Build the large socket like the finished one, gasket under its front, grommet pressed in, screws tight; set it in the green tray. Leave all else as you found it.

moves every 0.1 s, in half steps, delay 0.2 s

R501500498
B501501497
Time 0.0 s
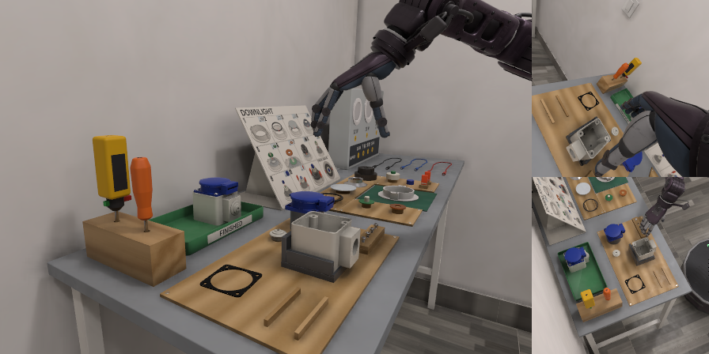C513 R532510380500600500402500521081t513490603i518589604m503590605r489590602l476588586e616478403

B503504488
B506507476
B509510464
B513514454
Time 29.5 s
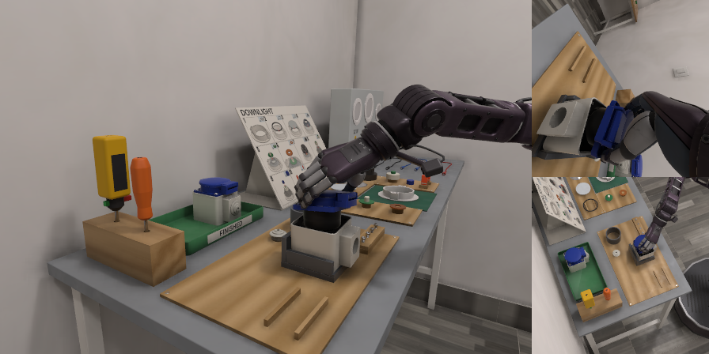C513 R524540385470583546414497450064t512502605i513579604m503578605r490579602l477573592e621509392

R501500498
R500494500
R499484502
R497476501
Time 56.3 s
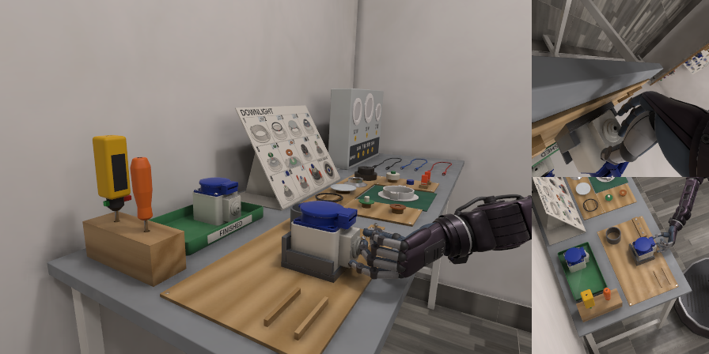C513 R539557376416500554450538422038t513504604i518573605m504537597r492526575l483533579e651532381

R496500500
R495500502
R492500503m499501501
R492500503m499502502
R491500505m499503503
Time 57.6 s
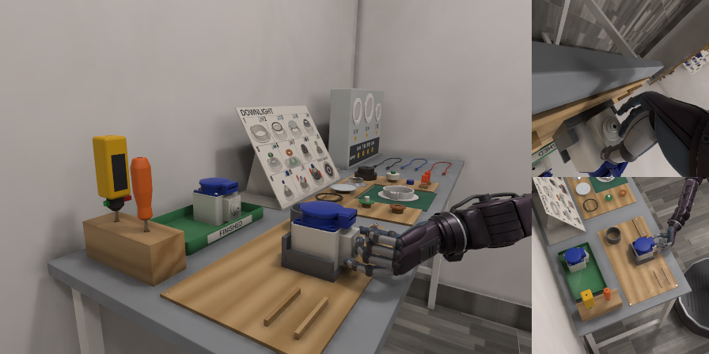C513 R537556376416499554450538422038t513504604i518573605m504536597r492526575l483533579e649532382

Rt499501500m498515508
Rt498501500m498513508
Rt498502500m497510507
Rt498502500m497507506
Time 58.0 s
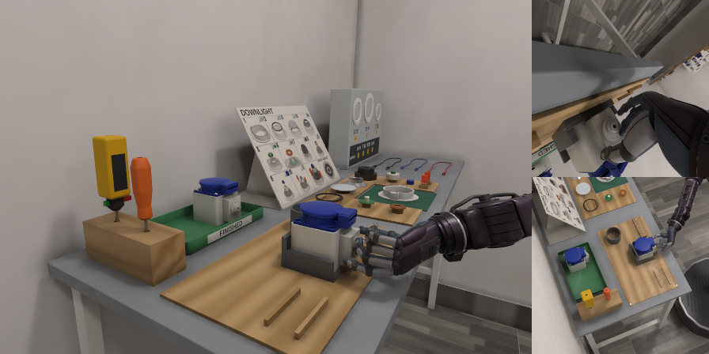C513 R537556376416499554450538422039t513504604i518573605m504539597r492526575l483533579e649532381

Rt499502500m498505505
Rt500504501m500503505
Rt501505501m501501504
R497506507t501505501m501499504
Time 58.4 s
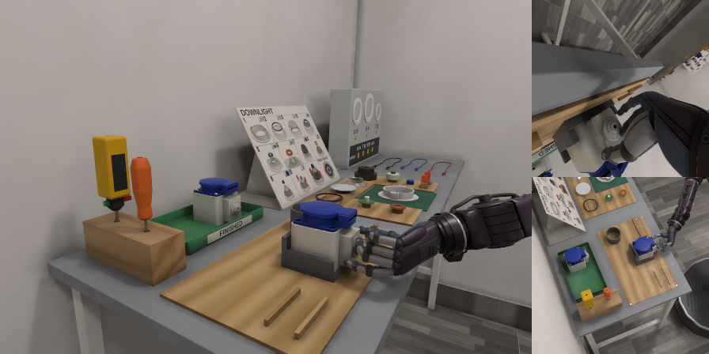C513 R537556376416499554450538422039t512504604i518573605m503538597r492526575l483533579e649532382

R510506502t501503500
R521504495t500502500
R529496488m500501500
R529480481t499498500m500501498
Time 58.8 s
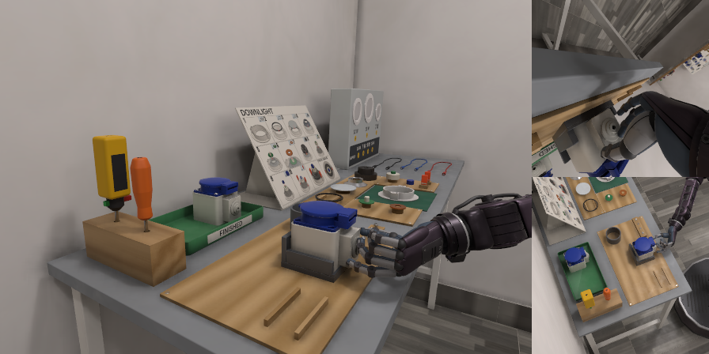C513 R539556376416500554450538422036t513507605i518573605m504537600r492526575l483533579e651532380

R524466482
R516464487m500500498
hold
hold
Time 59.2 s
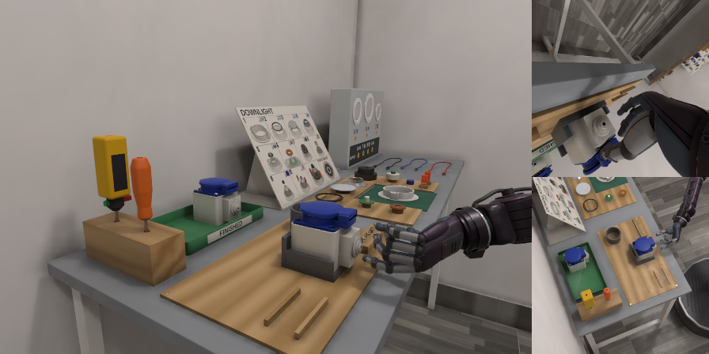C513 R544551373416500554450538422038t513505605i518573605m504538598r492526575l483533579e656528379

Rt500499499
hold
hold
R501498498
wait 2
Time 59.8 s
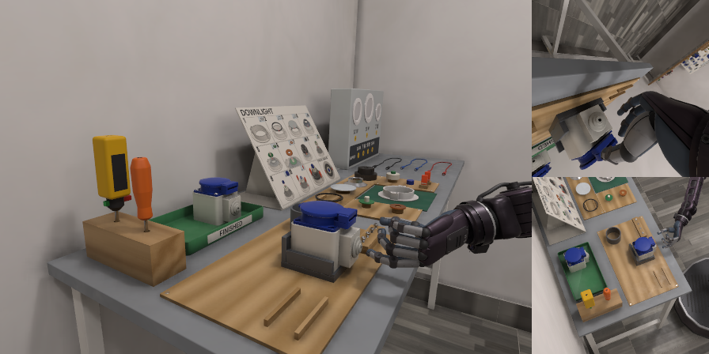C513 R545550372416500554450538422038t513504604i518573605m504537597r492526575l483533579e656527379

R498500499
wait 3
Ri499501500
Rt500497501i498505501m500497495r500500499l501500499
Rt500491500i497511500m500495482r500501493l502498494
Rt500488499i496513498m501497475r500503487l502497485
Rt500489499i497510498m501502476r499507484l500500478
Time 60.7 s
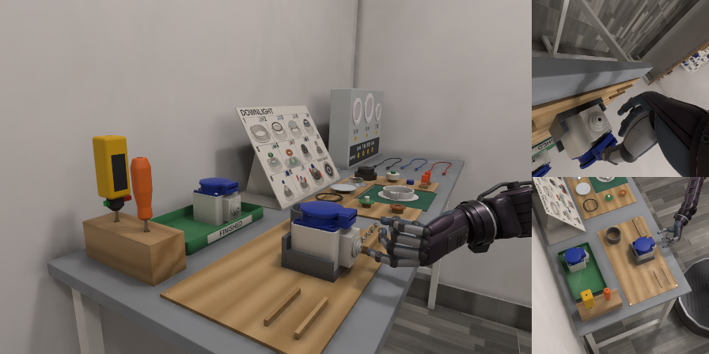C513 R545550373416500554450538422042t512502605i516577606m504535593r492526574l483532578e656527379

Rr500505490l500502480
Rl499502490
Rm500501497r500501499l500501497
Rm500501497l500500498
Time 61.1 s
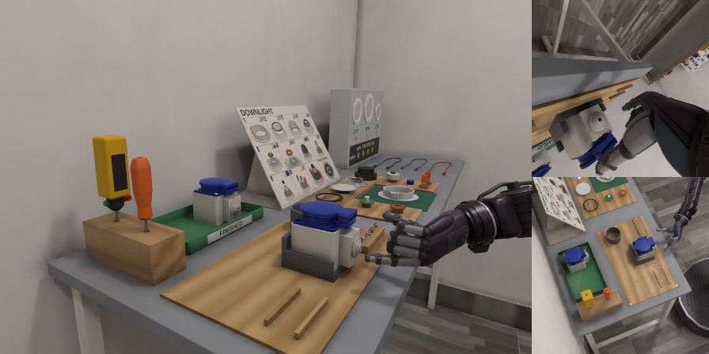C513 R545550373416500554450538422060t512490603i513589604m505535566r492532557l483532554e656527379

R498496499494502498500t500509500i499492500r499501498l500501497
R499490504484508496500t501514496i500489497
R497482507476514495500t500515489i500487491
R496476509471520493500t500512487i500488487
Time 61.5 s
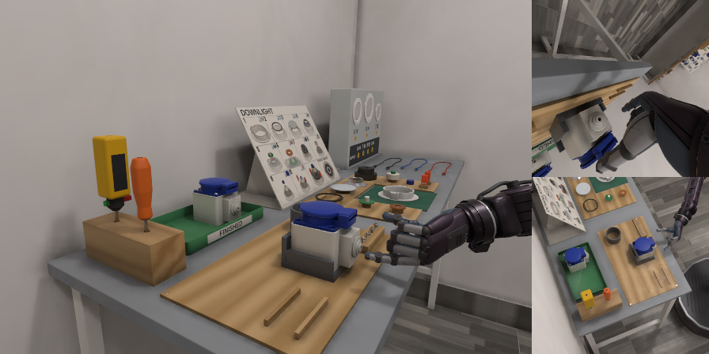C513 R545550373417504556449535422048t513498603i513580604m505537563r491533555l482533550e656526380

R496474509469520492500t500511491i500490491
R498474510467520491500t501511496i501490496e489474511
R497474512467522491500t501511499i501490499e489472513
R497474512469522492500i501495500
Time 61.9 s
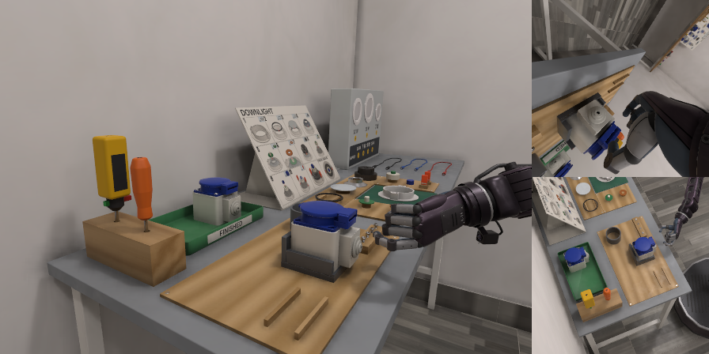C513 R545545375426521564440521423025t513514591i513565592m505537563r491534555l482533550e654523382

R497476512469520492500t500505499i501495498m500500499r500500499l500500499
R497476512467520491500t500497500i501495500m499500500r500500501l500499500
R499478514467520491500t500503500m500500501r500500501l500499500
R501484520469520492500t500501500i500497501m500500501
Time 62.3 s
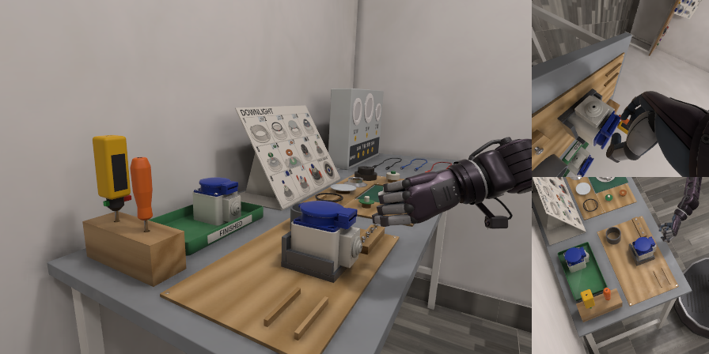C513 R545541378437539567430508429014t514521590i515557591m505537562r491533555l482533550e651518384

R506490524469520492500t501503500
R507494526469522492500t500502499i500497499m500500499l500501500
R508498529467522491500t501511495i502488494m500500498r500501498l501501499
R508498529469520492500t500501500i500501500m500501500r500501500l501500500
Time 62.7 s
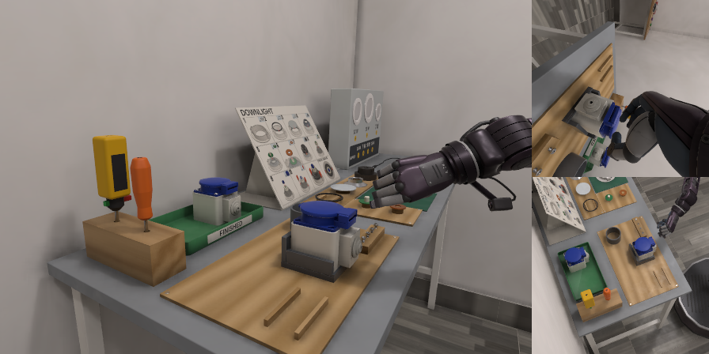C513 R546540383449558564420497440010t514523590i515554592m505536563r491533556l482532550e650514385

R509498532467520491500i499504502m500500501
R509498532469522492500r500500501
R509500532469522492500
R509500532469520492500
